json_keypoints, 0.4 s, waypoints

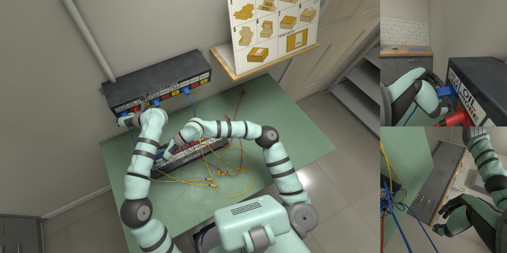R 578 162 1049, 55 66 -50, -77 64 0, 23, tips 12 21 105, 18 57 105, 3 57 105. L 743 218 1145, 76 4 -64, 6 -100 0, 7, tips 10 -25 91, 15 -52 94, 5 -38 53. Base. Camera 256 128 1806, 43 -17 -88, -43 -90 -3
{"right": {"points": [511.2, 82.3, 1109.4, 594.4, 148.1, 1049.3, 561.0, 176.0, 1049.3], "thumb": [12.1, 21.1, 104.6], "index": [18.1, 57.1, 105.3], "middle": [3.3, 57.3, 104.9]}, "left": {"points": [651.4, 212.2, 1221.9, 743.9, 203.8, 1144.7, 742.3, 231.2, 1144.7], "thumb": [10.4, -25.0, 90.9], "index": [14.7, -51.9, 94.2], "middle": [5.4, -38.2, 52.5]}, "base": [0.0, 0.0, 0.000]}

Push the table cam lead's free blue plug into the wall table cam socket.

{"right": {"points": [512.9, 81.6, 1108.4, 596.1, 147.5, 1048.3, 562.6, 175.4, 1048.3], "thumb": [12.3, 21.2, 104.6], "index": [18.1, 56.9, 105.3], "middle": [3.3, 57.3, 104.8]}, "left": {"points": [658.0, 210.2, 1222.0, 750.3, 205.4, 1144.8, 749.2, 225.4, 1144.9], "thumb": [17.9, -49.5, 74.9], "index": [21.6, -23.3, 70.8], "middle": [5.4, -38.1, 52.6]}}
